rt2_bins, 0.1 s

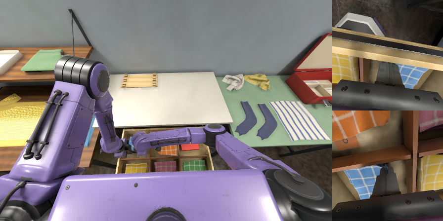R 272 136 25, 0 13 -99, -100 0 0, 5. L 271 224 26, 0 -14 -99, 100 1 0, 4. Base. Camera 119 -2 749, 53 -2 -85, -3 -100 0

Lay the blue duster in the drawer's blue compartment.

0 128 128 128 128 128 128 255 128 128 128 128 128 128 255 128 128 128
